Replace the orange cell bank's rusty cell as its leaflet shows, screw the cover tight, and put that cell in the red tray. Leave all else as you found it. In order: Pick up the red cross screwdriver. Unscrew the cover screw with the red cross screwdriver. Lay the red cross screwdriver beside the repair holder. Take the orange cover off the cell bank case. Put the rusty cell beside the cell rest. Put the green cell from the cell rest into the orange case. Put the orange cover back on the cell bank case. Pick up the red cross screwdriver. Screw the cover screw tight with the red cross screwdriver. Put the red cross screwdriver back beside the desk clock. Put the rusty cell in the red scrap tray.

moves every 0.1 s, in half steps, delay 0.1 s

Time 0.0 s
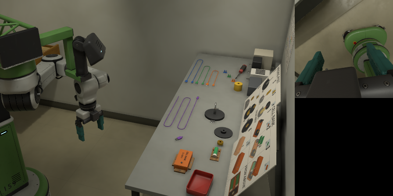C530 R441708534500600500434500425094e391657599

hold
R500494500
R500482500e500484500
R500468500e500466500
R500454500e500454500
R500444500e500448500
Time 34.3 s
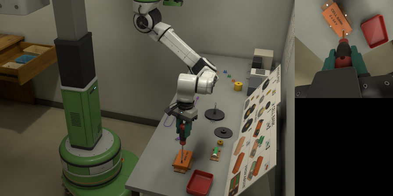C530 R538706529498600498578500438032e568668606

hold
R500504500
hold
R500502500500504500500
R500498500500514500500
R500492500500516500500
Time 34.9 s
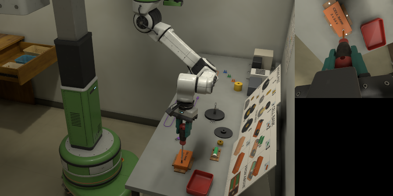C530 R538706529498600497578500437032e568668606

R500486500
R500486500500514500500
R500492500500530500500
R500498500500558500500e524462495
R500500500502586500500e531448494
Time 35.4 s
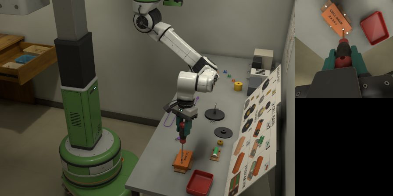C530 R537704529497600498559500419032e570664605

R502498502502604500500
R500498500500610500500e515466493
R500498500500612500500
R500500500500612500500
R500500500500612500500e508470490
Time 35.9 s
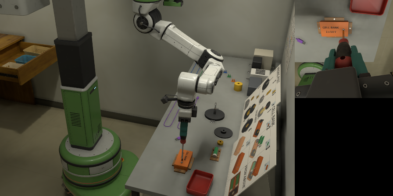C530 R538704530497600501466500406032e574655603

R500498498500612500500
R500498500500612500500
R498500500500612500500e504474491
R500498500500612500500
R498498500500612500500
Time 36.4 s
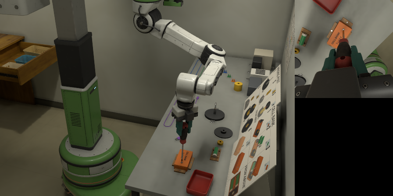C530 R538704529499600503402500479032e576647601

R500500500500610498500e505474493
R500498500500612498500
R500498500500612500500
R498500500500612500500e506480499
R500500500500612500500
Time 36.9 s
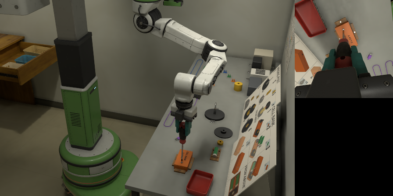C530 R538704529502600502430500571032e577642600

R500498502500612500500
R500498502500612500500
R500498500500612498500
R498498500500612500500
R498500500500612500500
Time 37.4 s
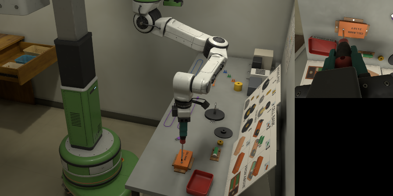C530 R537704529503600499523500597032e578639600

R500498500500598500500e505488503
R500498500500574500500
R500498500500546500500
R500500502500522500500
hold
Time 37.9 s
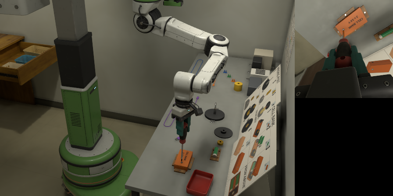C530 R538704529502600498572500569032e579637601

hold
hold
R498510500
R498518498500496500500
R498516498500478498500
R500506500500456500500e497504496
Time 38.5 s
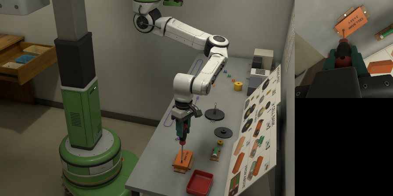C530 R537706529503600498568500573032e579638601

R500506500500426500500
R500506500500402500500
R500506500500388500500e493518497
R500506500500384500500
R500506500500384500500
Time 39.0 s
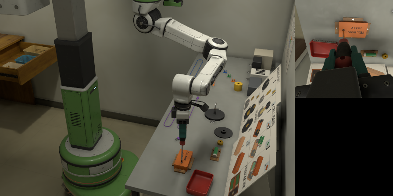C530 R537706529504600500491500600031e577641600

R500504500500384500500e494522503
R502504502498384500500
R500504502500384500500
R500504500500384500500e493526504
R500504500500384502500
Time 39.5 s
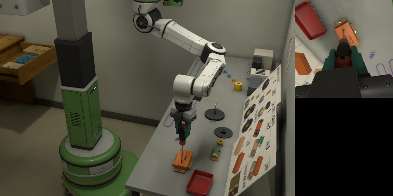C530 R537706529502600503410501544031e576647600

R502504500500384502500e493528507
R500504502500386502500
R500504502500386500500e494528509
R500504502500384500500
R500504500500384502500e492530510
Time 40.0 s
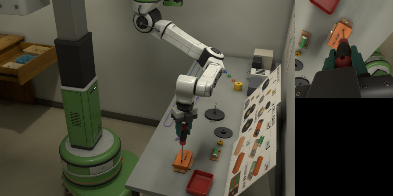C530 R537706529499600503416501446031e574654602

R500504500500384502500
R500504500498384500500e490532512
R500504500498384500500
R500504500498384502500e488534513
R500504500498384502500
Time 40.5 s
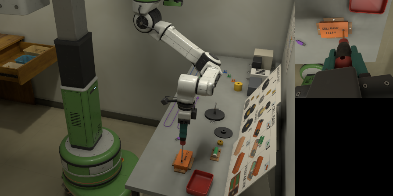C530 R538706529497600500503500400031e571662604

R500504500498384500500
R500504500498388500500e482534510
R500504500498410500500
R500504500498436502500
R500504500498466500500
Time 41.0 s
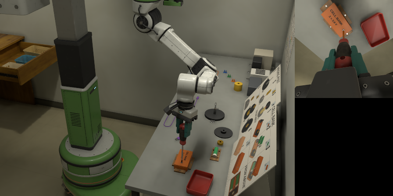C530 R538706529498600498577500436031e567669606

R500504500500486500500
hold
hold
hold
R500500500500510500500
R500494500500518500500
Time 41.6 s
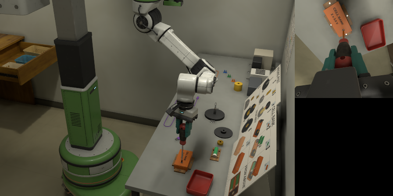C530 R538706529498600498580500440031e567669605

R500488500500514500500
R500486500500508500500
R500490500500520500500e510486498
R498496500500542500500e522468498
R500498500500572500500e530454498
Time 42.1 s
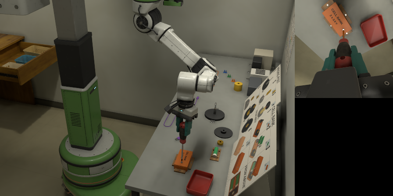C530 R537704529498600498568500427031e569665605

R500498500500596500500
R500498500500610500500e517466495
R498500500500612500500
R500498500500612500500e511468492
R500498500500612500500
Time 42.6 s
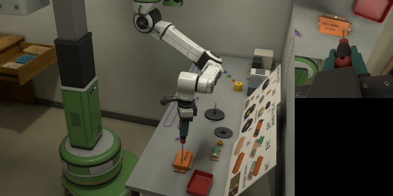C530 R537704529497600500486500401032e574656603

R500498500500612500500
R500500500500612500500e506474489
R498500500502612500500
R500498500500612500500e506470489
R500498500500612500500
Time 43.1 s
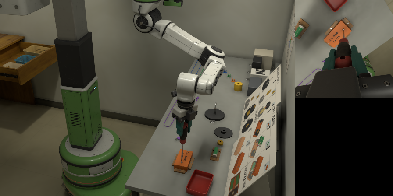C530 R537704529498600503409500459032e575649601

R500498500500610500500
R498500500500612500500e505474493
R500500500500612500500
R500498500500612500500
R500498500500612500500e506478499
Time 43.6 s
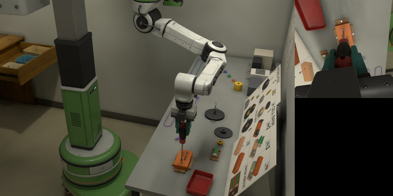C530 R537704529502600503417500555032e577643600

R500498500500612498500
R500498500500612500500
R498500502500612500500
R500498502498612500500
R500498500500612500500
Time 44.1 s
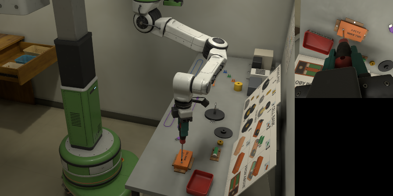C530 R537704529503600500502500600032e578639600

R500500500500608500500
R498500500500586500500
R500498500500560500500
R500498500500532500500
R500498500500512500500
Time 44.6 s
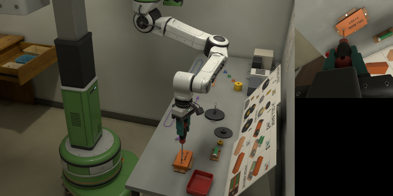C530 R537704529502600498570500571032e579638601

hold
hold
R500510500500500500500e500498498
R500518500500498500500
R498514502500482500500
